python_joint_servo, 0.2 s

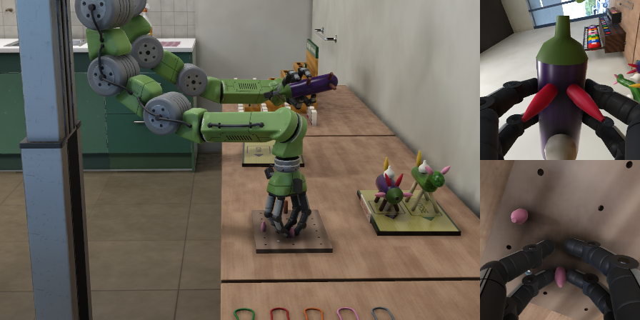R joints 22 5 41 48 141 114 91, 523 -381 27, 2 -3 -100, 87 49 0, 8, tips 18 -12 146, 18 12 147, -18 14 146, -18 -14 146. L joints 16 18 25 43 141 -114 -66, 619 97 290, 23 -94 23, 23 -18 -96, 39, tips 19 28 146, 18 -27 146, -18 -28 146, -18 31 146. Torso joints 781. Base. Camera 357 -1936 646, 3 96 -27, 100 -3 0
right.servo_j([0.384, 0.095, 0.717, 0.846, 2.466, 1.989, 1.589])
right.gripper.move(0.008)
right.move_thumb(0.018, -0.012, 0.146)
right.move_index(0.018, 0.012, 0.147)
right.move_middle(-0.018, 0.014, 0.146)
right.move_ring(-0.018, -0.014, 0.146)
left.servo_j([0.279, 0.320, 0.437, 0.748, 2.454, -1.983, -1.153])
left.gripper.move(0.039)
left.move_thumb(0.019, 0.028, 0.146)
left.move_index(0.018, -0.027, 0.146)
left.move_middle(-0.018, -0.028, 0.146)
left.move_ring(-0.018, 0.031, 0.146)
torso.move(0.781)
base.move(0.000, 0.000, 0.000)

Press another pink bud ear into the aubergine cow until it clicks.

right.gripper.move(0.001)
right.move_thumb(0.018, -0.008, 0.146)
right.move_index(0.018, 0.007, 0.147)
right.move_middle(-0.018, 0.013, 0.146)
right.move_ring(-0.018, -0.013, 0.146)
left.servo_j([0.278, 0.319, 0.438, 0.749, 2.454, -1.983, -1.153])
left.gripper.move(0.024)
left.move_thumb(0.019, 0.003, 0.138)
left.move_index(0.018, 0.004, 0.134)
left.move_middle(-0.018, 0.005, 0.132)
left.move_ring(-0.019, -0.005, 0.133)
